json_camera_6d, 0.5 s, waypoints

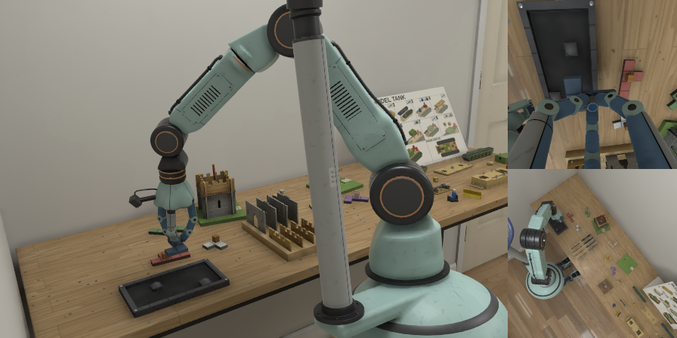R -183 162 1139, 0 93 38, 5 -38 92, 11, tips 0 -14 147, 12 6 147, -11 6 148. Base. Camera 607, -5 -95 -31
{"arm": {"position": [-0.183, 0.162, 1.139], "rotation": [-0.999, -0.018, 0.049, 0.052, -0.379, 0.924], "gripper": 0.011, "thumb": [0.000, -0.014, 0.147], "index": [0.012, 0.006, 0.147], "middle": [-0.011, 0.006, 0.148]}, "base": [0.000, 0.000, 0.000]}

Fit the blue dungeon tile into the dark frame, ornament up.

{"arm": {"position": [-0.240, 0.214, 1.066], "rotation": [-1.000, -0.011, 0.019, 0.022, -0.374, 0.927], "gripper": 0.000, "thumb": [0.000, -0.010, 0.145], "index": [-0.001, 0.002, 0.141], "middle": [0.002, 0.003, 0.141]}, "base": [0.000, 0.000, 0.000]}
